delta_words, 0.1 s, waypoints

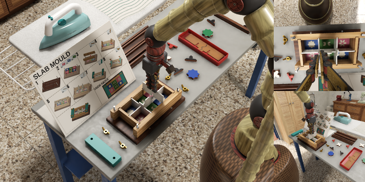R 65 1233 1004, 0 100 0, -68 0 -73, 3. Base. Camera 2207, 0 78 62, 100 0 0

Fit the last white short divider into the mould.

R down 10 tipaway 0 close 3 B500500500
